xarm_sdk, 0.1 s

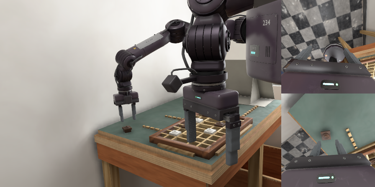R 609 -300 95, -1 4 -100, -98 -21 0, 49. L 477 373 236, 0 0 -100, 31 -95 0, 110. Base. Camera 655 824 462, -10 -97 -22, -99 12 -8
right.set_servo_cartesian([608.8, -299.5, 95.2, 179.8, 2.6, -77.9])
right.set_gripper_position(376)
left.set_servo_cartesian([477.0, 373.1, 236.2, -180.0, 0.2, 18.2])
left.set_gripper_position(850)
base.move(0.0, 0.0, 0.0)

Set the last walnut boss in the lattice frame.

right.set_servo_cartesian([619.1, -307.9, 87.0, 180.0, 0.4, -74.0])
left.set_servo_cartesian([476.8, 373.2, 236.1, -180.0, 0.2, 18.2])
base.move(-0.1, 0.1, 0.0)
